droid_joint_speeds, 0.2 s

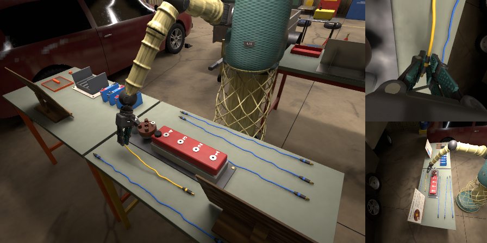R joints 112 6 -18 80 54 -15 53, 910 -469 87, 38 -10 -92, 84 -38 38, 13. Torso joints 817. Camera 1478 140 815, -71 -33 -63, -40 92 -4

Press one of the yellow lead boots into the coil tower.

[0.17, 0.06, 0.12, 0.20, 0.32, 0.33, 0.27, 1.00, 0.000]
